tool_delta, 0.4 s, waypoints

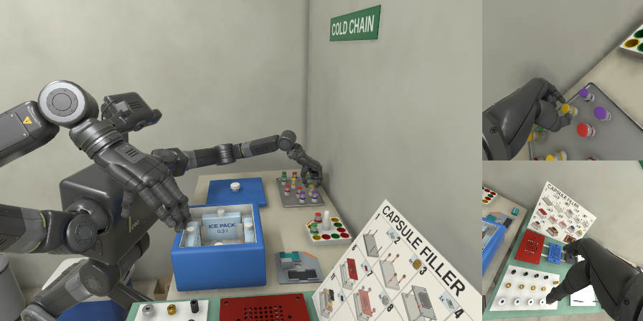R -168 269 449, 0 100 0, 96 0 -27, 96, tips 15 -12 123, 21 106 124, 4 106 125, -13 107 122, -28 104 102. L 268 573 1135, 0 100 0, -99 0 14, 14, tips 15 -26 124, 15 -68 125, 6 -43 74, -10 -40 66, -21 -39 59. Base. Camera 628, -2 36 93, 100 6 0

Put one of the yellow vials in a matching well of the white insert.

R500500500500500500500t500500500 L500500503500500500493t499496500i500507500m500500500l500500500
